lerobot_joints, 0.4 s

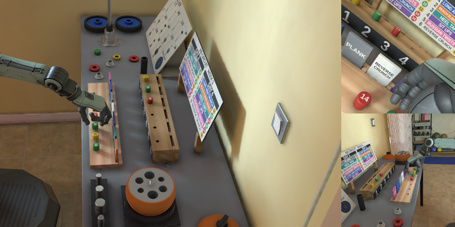R joints 14 -12 101 17 -54 -29, 492 -29 64, 3 1 -100, 99 16 3, 37, tips 20 28 149, 30 84 150, 8 83 150, -14 48 79. Torso joints 825. Base. Camera 695 -1397 1254, 5 77 -63, 100 0 8
{"j1.pos": 13.5, "j2.pos": -11.7, "j3.pos": 100.7, "j4.pos": 17.5, "j5.pos": -53.6, "j6.pos": -28.6, "grip.pos": 32, "thumb_x.pos": 19.7, "thumb_y.pos": 27.7, "thumb_z.pos": 148.5, "index_x.pos": 30.3, "index_y.pos": 83.6, "index_z.pos": 150.1, "middle_x.pos": 8.5, "middle_y.pos": 83.4, "middle_z.pos": 149.7, "ring_x.pos": -13.7, "ring_y.pos": 48.0, "ring_z.pos": 79.3, "t1.pos": 825.2, "forward.pos": 0.0, "left.pos": 0.0, "turn_left.pos": 0.0}

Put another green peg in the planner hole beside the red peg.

{"j1.pos": 13.6, "j2.pos": -11.4, "j3.pos": 97.5, "j4.pos": 18.2, "j5.pos": -50.9, "j6.pos": -29.7, "grip.pos": 20, "thumb_x.pos": 19.7, "thumb_y.pos": 33.5, "thumb_z.pos": 148.5, "index_x.pos": 30.3, "index_y.pos": 75.3, "index_z.pos": 150.1, "middle_x.pos": 8.5, "middle_y.pos": 75.3, "middle_z.pos": 149.7, "ring_x.pos": -13.7, "ring_y.pos": 48.0, "ring_z.pos": 78.9, "t1.pos": 825.3, "forward.pos": 0.0, "left.pos": 0.0, "turn_left.pos": 0.0}
